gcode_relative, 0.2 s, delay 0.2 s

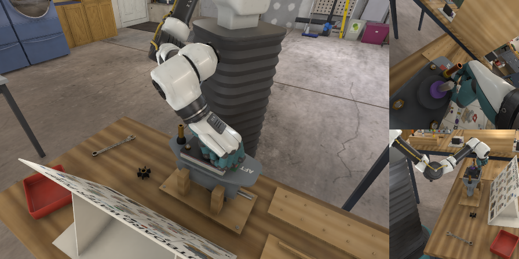R 509 -399 194, 0 0 -100, 78 63 0, 2, tips 18 35 106, 18 60 107, 7 43 74, -10 40 65, -21 39 59. Base. Camera 797 -609 562, -71 35 -61, 44 90 1

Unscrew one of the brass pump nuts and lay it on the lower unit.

G91 G1 X0.8 Y1.4 Z-0.4 A0.2 B0.0 C17.5 S0.0
M100 (thumb) 0.3 -0.9 1.0
M100 (index) -0.1 1.6 1.3
M100 (middle) 0.1 0.1 -2.8
M100 (ring) 0.0 0.5 -1.8
M100 (little) -0.1 1.0 -1.1
